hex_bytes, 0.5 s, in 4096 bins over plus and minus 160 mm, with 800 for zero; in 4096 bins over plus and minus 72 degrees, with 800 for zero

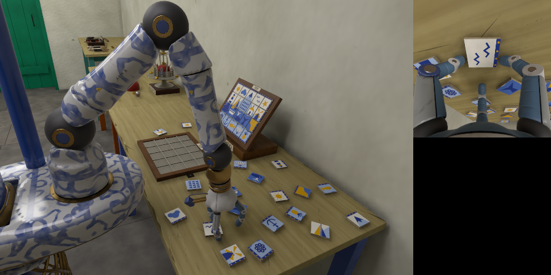R 77 608 592, 13 99 3, 35 -7 94, 72, tips 0 -44 147, 38 22 146, -38 22 146. Base. Camera 626, 2 47 88, 100 -4 0

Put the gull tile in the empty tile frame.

7FE8017F4800800800A828008A57FF77D7AA7FF88A7AC800800800800
